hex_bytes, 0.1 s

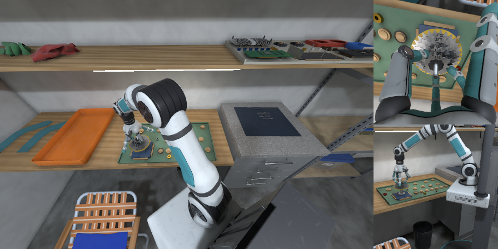R -314 633 502, 2 100 0, -72 1 69, 54, tips 0 -35 147, 108 -35 133, 21 29 147, -20 29 147, -107 -35 134. Base. Camera 781, 0 71 71, 100 0 0

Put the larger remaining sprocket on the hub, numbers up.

7FE802808800800800BF5800800800800800800800800800800800800800800800800800800
